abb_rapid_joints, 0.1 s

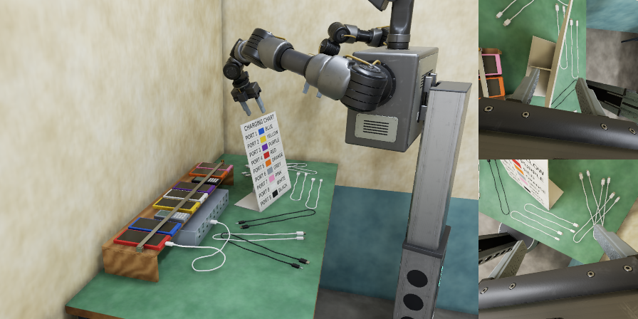R joints 124 68 -111 112 -73 20 84, 484 -395 424, 21 31 -93, 82 -57 0, 110. L joints 106 -9 -118 48 -53 56 79, 599 -85 382, -23 -43 -87, -96 -3 27, 60. Torso joints 921. Base. Camera -229 1312 732, 52 -79 -33, -84 -55 0
T_ROB_R: MoveAbsJ [124.5,67.8,-110.7,112.4,-73.4,19.9,83.6], vmax, fine, tool0;
T_ROB_R: g_MoveTo 110.0;
T_ROB_L: MoveAbsJ [105.6,-9.4,-118.4,47.6,-52.7,55.7,79.4], vmax, fine, tool0;
T_ROB_L: g_MoveTo 59.9;
Set_torso [921.3];
Set_base [0.0,0.0,0.0];

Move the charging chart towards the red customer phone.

T_ROB_R: MoveAbsJ [124.5,67.7,-110.7,112.3,-73.4,20.0,83.6], vmax, fine, tool0;
T_ROB_L: MoveAbsJ [104.2,-10.3,-118.7,46.6,-52.1,55.1,79.4], vmax, fine, tool0;
